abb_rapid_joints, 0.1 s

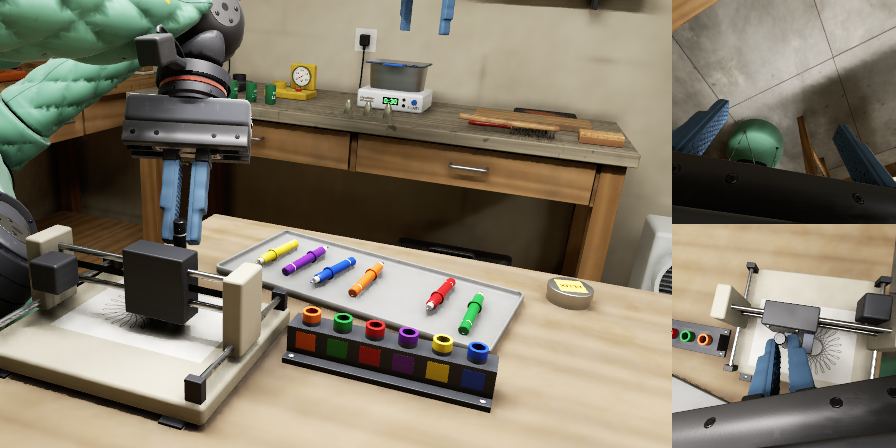R joints 46 142 -19 139 117 -110 132, 226 -560 99, -27 -48 -84, -88 48 0, 10. L joints 132 -7 -129 30 -34 108 -149, 900 -73 271, 0 0 -100, 0 -100 0, 110. Torso joints 270. Camera 59 -1056 297, 53 78 -34, 84 -54 7
T_ROB_R: MoveAbsJ [46.0,142.5,-18.7,139.2,116.6,-110.0,132.4], vmax, fine, tool0;
T_ROB_R: g_MoveTo 9.7;
T_ROB_L: MoveAbsJ [131.9,-6.7,-128.8,29.8,-34.1,108.0,-149.3], vmax, fine, tool0;
T_ROB_L: g_MoveTo 110.0;
Set_torso [269.7];

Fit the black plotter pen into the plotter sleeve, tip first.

T_ROB_R: MoveAbsJ [46.0,142.4,-18.8,139.3,116.5,-109.9,132.5], vmax, fine, tool0;
T_ROB_R: g_MoveTo 20.7;
T_ROB_L: MoveAbsJ [131.8,-6.7,-128.8,29.6,-34.1,108.1,-149.4], vmax, fine, tool0;
